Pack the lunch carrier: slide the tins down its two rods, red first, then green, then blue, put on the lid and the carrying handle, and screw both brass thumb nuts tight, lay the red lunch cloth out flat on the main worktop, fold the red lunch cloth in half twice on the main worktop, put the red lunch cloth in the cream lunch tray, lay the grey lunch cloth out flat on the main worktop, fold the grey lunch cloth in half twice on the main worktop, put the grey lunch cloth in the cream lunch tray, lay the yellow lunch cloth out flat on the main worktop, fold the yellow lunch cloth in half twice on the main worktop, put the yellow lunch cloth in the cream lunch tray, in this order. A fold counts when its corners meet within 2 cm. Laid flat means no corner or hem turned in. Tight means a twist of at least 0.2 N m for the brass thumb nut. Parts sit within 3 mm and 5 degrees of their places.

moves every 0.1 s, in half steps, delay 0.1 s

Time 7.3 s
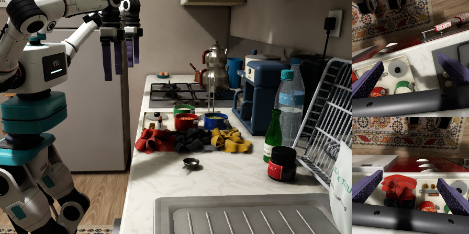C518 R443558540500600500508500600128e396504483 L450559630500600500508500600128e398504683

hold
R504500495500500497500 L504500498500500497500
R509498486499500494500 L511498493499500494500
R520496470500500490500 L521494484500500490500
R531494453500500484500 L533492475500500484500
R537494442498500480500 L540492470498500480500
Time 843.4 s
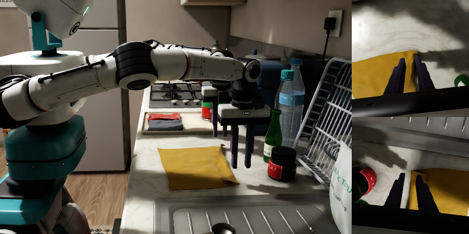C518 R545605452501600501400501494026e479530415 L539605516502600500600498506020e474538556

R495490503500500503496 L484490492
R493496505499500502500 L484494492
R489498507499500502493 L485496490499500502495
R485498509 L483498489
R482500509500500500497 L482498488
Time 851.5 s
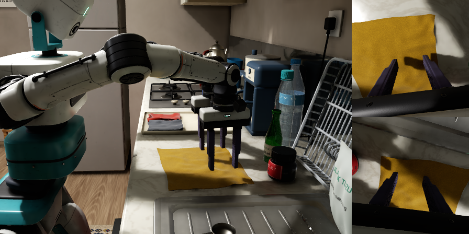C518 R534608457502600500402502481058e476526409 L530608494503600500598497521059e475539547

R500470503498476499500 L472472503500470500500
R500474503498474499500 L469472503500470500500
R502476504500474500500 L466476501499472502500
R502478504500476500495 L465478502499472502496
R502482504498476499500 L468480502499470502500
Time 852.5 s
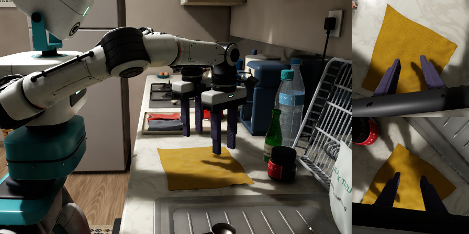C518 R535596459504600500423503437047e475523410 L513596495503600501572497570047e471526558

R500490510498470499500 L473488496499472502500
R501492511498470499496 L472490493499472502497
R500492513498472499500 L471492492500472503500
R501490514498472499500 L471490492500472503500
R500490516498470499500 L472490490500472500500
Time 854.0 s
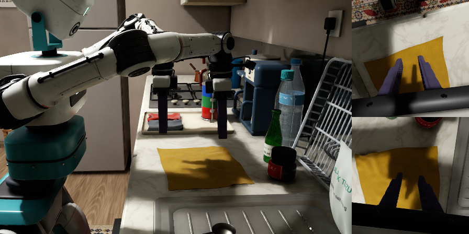C518 R535590474506600500496500400034e477524420 L490590486501600500499500600037e465514556

R499500514500484497500 L483500489500484500497
Le495490496
R500500503500498500500
hold
hold
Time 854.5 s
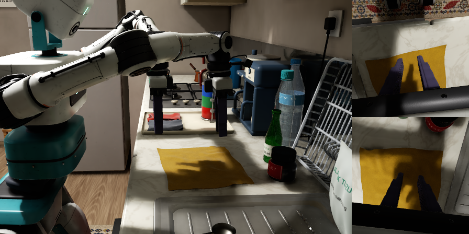C518 R535590476507600500506500400034e478524422 L487590484501600501489499599034e464512554

hold
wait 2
R504502495 L505502509498500499500
R505504491503498500500 L509504520496500499500
R509506486 L515506533494500501500
R508508484503498500500 L521506540493500499500
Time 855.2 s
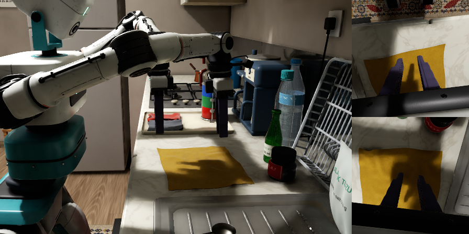C518 R535590475507600501506501400034e478525421 L488591486501600499489501599034e464512557

R509508482 L527508543493500499500
R511508483502498501500 L528508541493500499500
R511510483504498501500 L528510538493500499500
R510510485 L529510537493500499500
R510510485503500500500 L529510534493500499500
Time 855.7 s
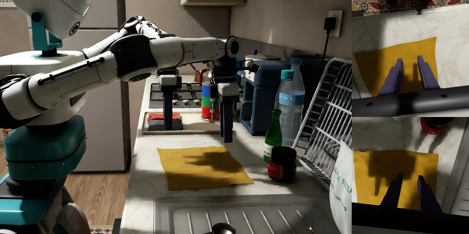C518 R538592471507600504508503400034e478527417 L495593497502600492489508599034e463517570

R511510486503498500500 L532508531494500498500e494512526
R511512486504498501500 L533510526494500498500e496512520
R510510488 L534510522493500499500e498514519
R510510490503498500500 L535510521494498501500e500516516
R512512492503498500500 L535510518496498499500
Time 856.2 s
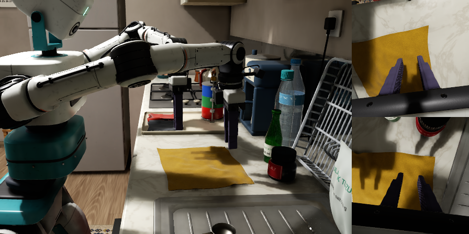C518 R541595467507600507509507401034e479529414 L503596505503599485489515598034e462521578

R513512490503498500500 L540510514494500498500
R512512492503498500500 L544510512493500499500
R512510492503498503500 L547508512493498499500
R512510492503498503500 L551510510494498498500
R512512492503498500500 L552510509
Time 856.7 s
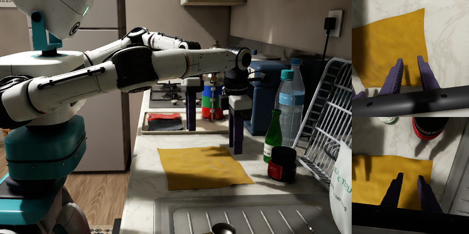C518 R544598465506599510511509401034e480532413 L515598509503598479488521597034e463527579

R512512492503498500500 L552510509496500499500
R513512490503498500500 L551512508494500498500e511514486
R512514494503498500500 L551514508494498498500
R511516493503498500500 L549512506494498498500
R509518495503498500500 L544514502494498498500
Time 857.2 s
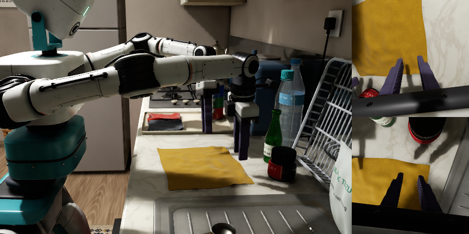C518 R547602462505599513513512402034e480536413 L529601511504597475488526596034e467533575

R511518496504498501500 L540516504494498498500
R510520498 L536520503494500498500
R507526501 L529526503
R506532499 L522532502498500499500
R504532501 L516530500
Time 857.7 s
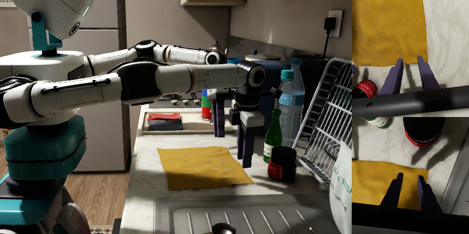C518 R550608462504599516514515402034e482540414 L539607512505595470488531594034e471539571

R504526501 L510524500
R502514501 L506514499
hold
L500500500
hold
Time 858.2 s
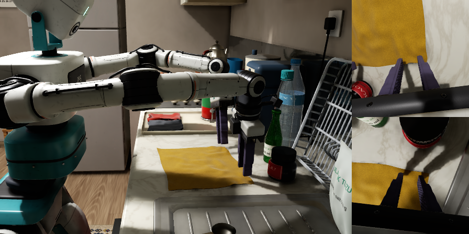C518 R551613462504599516514515402034e482543414 L542612512505595469488531594034e472543569

R500500500
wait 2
R500502500 L500502500
R500506500 L500506500
R500508500502500501500 L500508500
R498510499 L500510500500498500500
R498512499 L500512500
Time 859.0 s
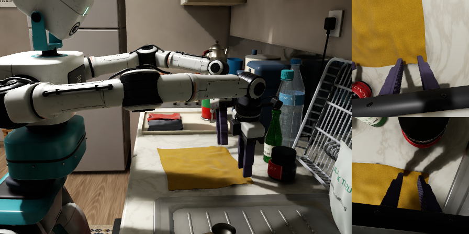C518 R551614462504599516514516402034e482543414 L542613512505595469487531594034e472543569

R500512500 L500512500
R500510500 L502508501
R500506500 L502504501
R500502500 L500502500
hold
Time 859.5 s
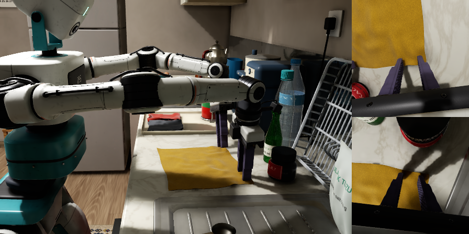C518 R550617461504599516514516402034e482544414 L542615512506595469487531594034e472545569

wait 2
R500502500 L501502498
R500504500 L500504497
R502506501 L500506497
L501506498
R499506502 L500508497
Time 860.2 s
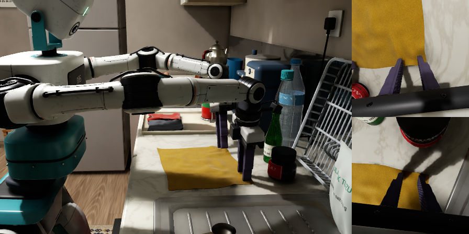C518 R551617462504599516514516402034e482545414 L542616512506595469487531594033e473545569

L500510497
hold
R500504500
R501504498 L499510502
R503506497 L499510504
R503506497 L501510506
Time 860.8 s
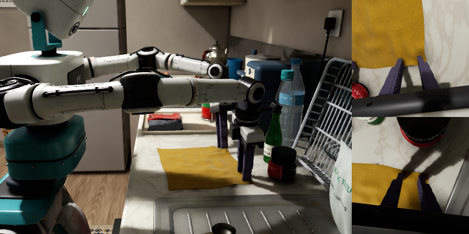C518 R551617462504599516514515402034e482545414 L542616512506595470487531594033e473545569

R502506494 L501510508
R502506494 L500512510
R503506493 L500512510
R503506493 L500512510
R502506494 L500512510
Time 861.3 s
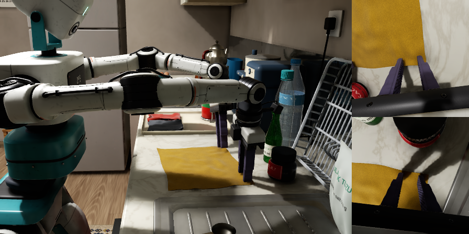C518 R551617460504599516514515402034e482545414 L542616513506595469487531594033e472545570

L498512509
R503506497 L499514507
hold
L501512506
hold
L499512504
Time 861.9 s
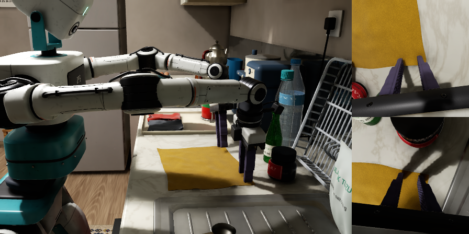C518 R551617460504599516514516402034e482545414 L542616514506595469487532594033e472545571

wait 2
R501496498500498500500 L499502504
R501484498 L499490504
R500468500 L497474500502502501500
R497460500498500499500 L494460498502502501500
R497464500 L488460496504500501500
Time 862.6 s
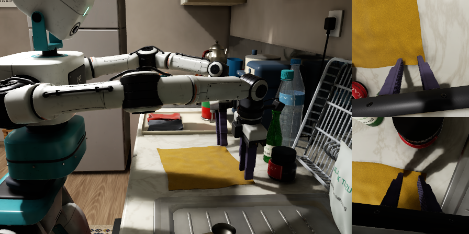C518 R551614460504599516515516402034e482543414 L542614515505595470487531594034e472544571

R497470503497500500500 L482468493506500502500
R497474507497500500500 L476470491506500502500
R495476509497500497500 L468472489506500502500
R494478511497498497500 L462472487507498501500e488464508
R494480511496498499500 L457474483507498501500
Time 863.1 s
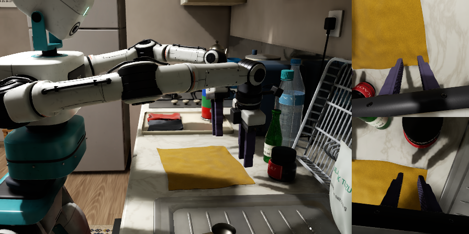C518 R550605461505599514515513402034e481539414 L536604513504597474487526596034e471538571

R494480513 L455478482506500502500
R493482515497500500500 L454480483507500503500
R493484515497500500500 L454482481507500503500
R493486515497500497500 L456484478506500502500
R495488516497500497500 L459490477506500502500
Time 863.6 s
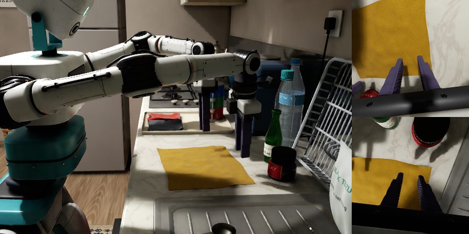C518 R548600465505599511516510402034e481536418 L524598508503598481486519597034e468530573

R495490516 L464492478506500502500
R496490515497500500500 L465494477506500502500
R495490516496500499500 L466494475506500502500e498480483
R493490518 L466494475506500502500e498478480
R493490518497498500500 L467496474506500502500
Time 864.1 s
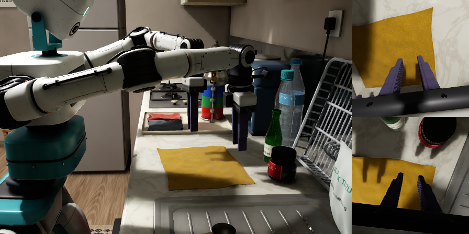C518 R547597469507599508517506402034e481533421 L513596502502599487485513598034e467525570

R495492522497498500500 L467496471506500502500
R495492522497500500500 L467496468504498501500
R495492522496500499500 L467496468506500499500
R494492523496500499500 L468496466507500501500
R494494523 L469498465506500502500
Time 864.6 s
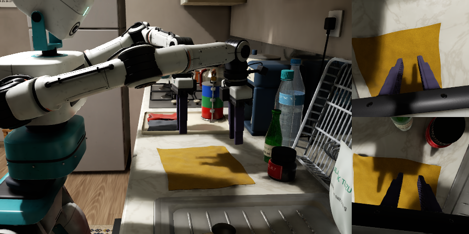C518 R545594475507600505517503402034e480532427 L504594493501600493484507599034e467521564

R495496525497500500500 L469498465506500502500
R496498527497500500500 L469498462506500502500
R494498526496500499500 L471498463504498501500e499486460
R496498520 L476500470504498501500
R499498514 L482500478
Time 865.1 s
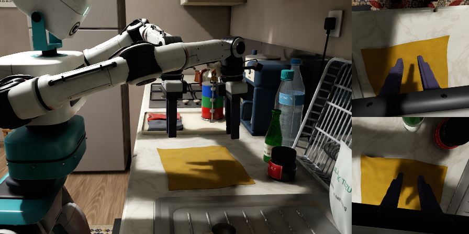C518 R544593482507600501517500401034e480532435 L496594483500600499484501599034e467518553

R499502507 L492500488
R499502504499500502500
R500500500
hold
hold
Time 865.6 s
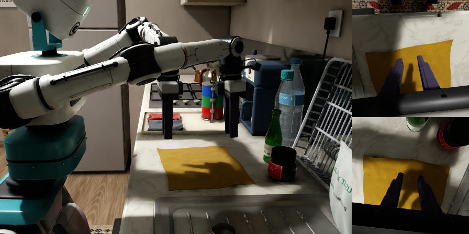C518 R544593484506600500517499401034e479533438 L494594481500600500483500599034e467517550

hold
hold
R502506504 L501508498
R503516505 L504516495
R505528509 L508524493
R507534511 L508530493
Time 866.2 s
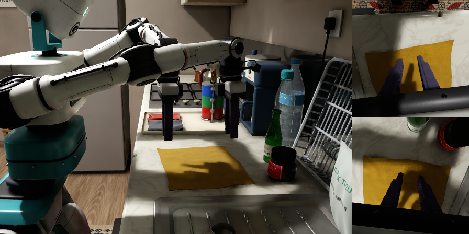C518 R544595484507600500517499401034e480534439 L494595480499600500483500599034e468518550

R507536511 L507534495
R505534509501498498500 L507536495501498498500
R504536508 L507536495
R505536504 L504536495
R505538504 L503536497e505510494
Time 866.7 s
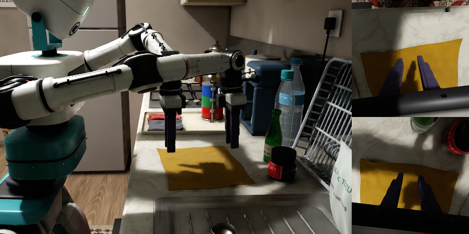C518 R545604487507600501518500402034e480539441 L496605479500600501482499598034e470523547

R503536505 L503536500
R502536504502500501500 L501536498
R502536501 L500536500
R501530498500500500500 L502528501
R500520500 L500520500
